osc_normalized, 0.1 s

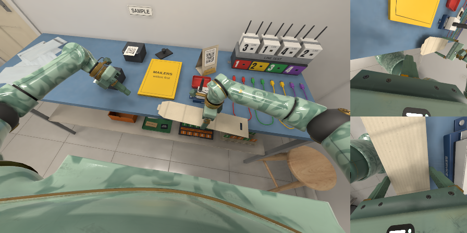R 442 -79 838, 2 5 -100, 100 -6 1, 103. L 469 293 913, -5 -64 -77, -5 -76 64, 0. Base. Camera 128 11 1366, 48 8 -87, 16 -99 0

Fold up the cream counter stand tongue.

[0.011, 0.104, -0.012, 0.000, 0.000, 0.000, -0.82, -0.003, -0.023, -0.088, -0.005, 0.005, -0.003, 1.00, 0.000, 0.000, 0.000]
